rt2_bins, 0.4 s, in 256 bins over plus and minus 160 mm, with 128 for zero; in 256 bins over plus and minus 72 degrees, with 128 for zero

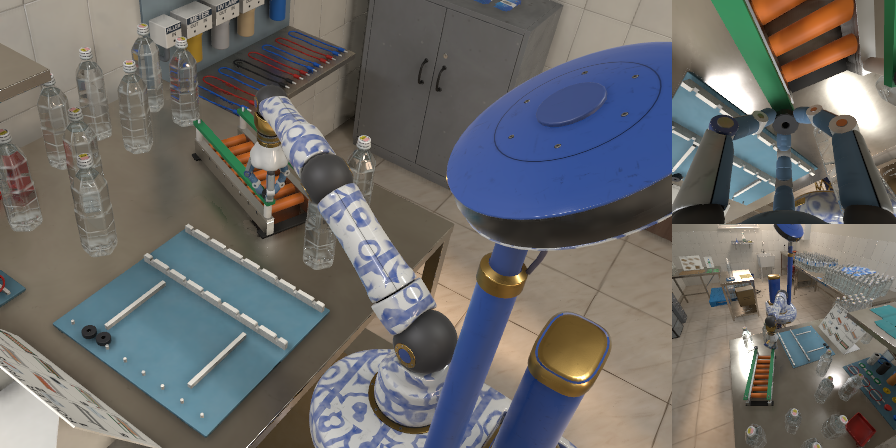R 622 -255 136, 1 1 -100, -96 -27 -1, 23, tips 0 -19 146, 18 10 146, -17 10 146. Base. Camera -194 777 1200, 39 -65 -66, -81 -58 9

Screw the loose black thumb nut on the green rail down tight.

0 128 127 129 128 128 131 205 128 119 131 138 134 132 118 134 132 128 128 128
